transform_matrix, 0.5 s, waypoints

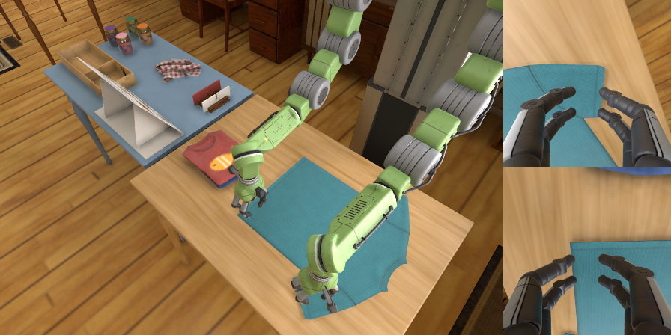R 550 -150 61, 1 0 -100, -100 0 -1, 34, tips 18 -25 147, 18 25 146, -18 25 146, -18 -25 146. L 630 170 61, 0 0 -100, 85 -52 0, 34, tips 18 25 147, 18 -25 147, -18 -25 147, -18 25 147. Base. Camera 934 279 972, -43 -46 -78, -70 71 -4
right matrix: 0.002 -1.000 0.005 0.550 -1.000 -0.002 -0.001 -0.150 0.001 -0.005 -1.000 0.061; gripper: 0.034; thumb: 0.018 -0.025 0.147; index: 0.018 0.025 0.146; middle: -0.018 0.025 0.146; ring: -0.018 -0.025 0.146
left matrix: 0.521 0.854 0.002 0.630 0.854 -0.521 -0.002 0.170 -0.001 0.003 -1.000 0.061; gripper: 0.034; thumb: 0.018 0.025 0.147; index: 0.018 -0.025 0.147; middle: -0.018 -0.025 0.147; ring: -0.018 0.025 0.147
base: 0.000 0.000 0.000

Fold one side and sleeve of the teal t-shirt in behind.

right matrix: 0.001 -1.000 0.002 0.552 -1.000 -0.001 -0.001 -0.150 0.001 -0.002 -1.000 0.017; thumb: 0.018 -0.025 0.146
left matrix: 0.521 0.853 0.002 0.632 0.853 -0.521 -0.002 0.168 -0.001 0.003 -1.000 0.017
